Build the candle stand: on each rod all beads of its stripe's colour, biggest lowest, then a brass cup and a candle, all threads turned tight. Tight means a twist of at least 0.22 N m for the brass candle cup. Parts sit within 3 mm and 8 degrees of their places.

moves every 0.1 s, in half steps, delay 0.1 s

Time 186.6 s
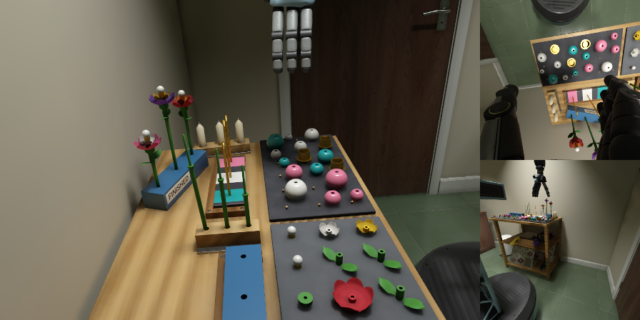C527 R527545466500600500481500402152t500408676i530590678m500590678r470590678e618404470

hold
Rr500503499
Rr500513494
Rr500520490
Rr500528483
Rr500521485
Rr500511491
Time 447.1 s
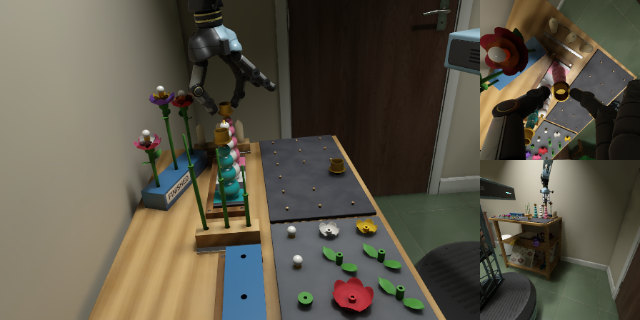C527 R483567455504600503575495566036t500469676i530623658m500529678r470622660e576471512

R504498497499408502500i500501499
R503500499500410500500
R502500501500412500500
R503500499500412500500
R503500499500412500500
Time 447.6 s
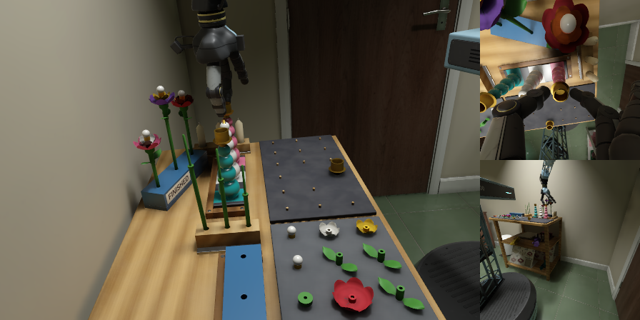C527 R483567455500600505502495600036t500469676i530625657m500529678r470625657e577475516

R503500499500416500500
R502500501499444502500
R502498501
R502498501500498500500
R500500500
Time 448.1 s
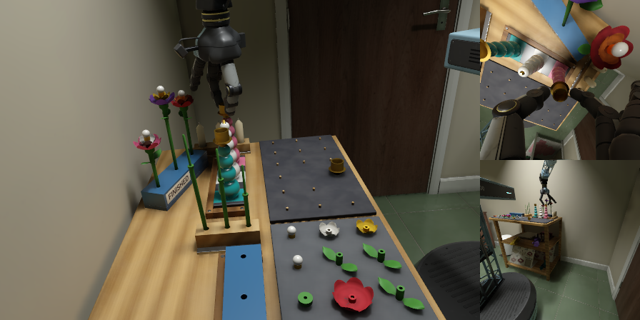C527 R483567455497600504454495589036t500469676i530625657m500529678r470625657e578477519

Rt500501500m500498500
Rt500505500m500494500
Rt500508500m500491500
R501500498500502500500t500511500m500494500
Rt500500499m500497499
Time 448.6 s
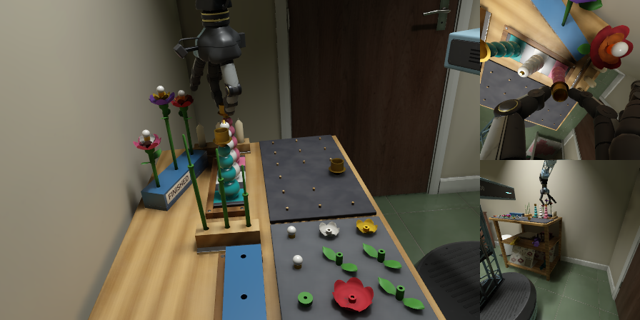C527 R483567455498600504455495589027t500474676i530625657m500524679r470625657e577477519

R500500500500502500500t500502499i500497503m500492497r500497503
R500500500500506500500t500505497i500493506m500485494r500493506
R500500500500534500500t500508497i500493506m500484494r500493506
R501498498500566500500i500492506r500492506
R501498498500584500500t500509497i500492506m500484495r500492506
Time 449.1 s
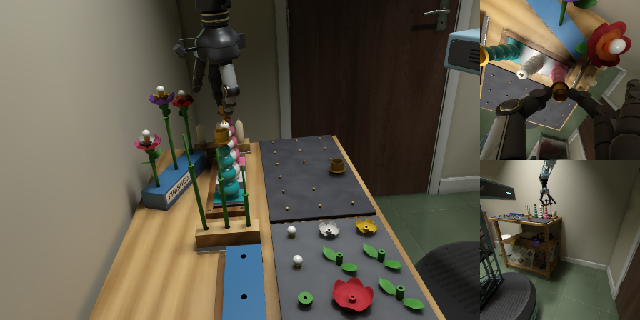C527 R483567455498600505471495596024t500475675i530618662m500523678r470618662e577476517

R500498500500588500500i500492506m500484495r500492506e498474477
R499498497500590500500t500508498i500492505r500492505e499466470
R499498497500592500500i500492505r500492505
R498498499500592500500i500492505r500492505
R498498499500592500500i500492505r500492505
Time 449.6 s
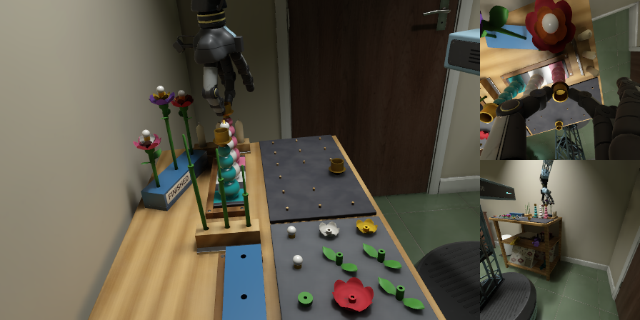C527 R483567455503600505550495586024t500476675i530606671m500524678r470606671e577469511

R498498499500592500500
R498498499500592500500
R498498499500592500500
R498498499499592502500
R498498499499592502500e507474486
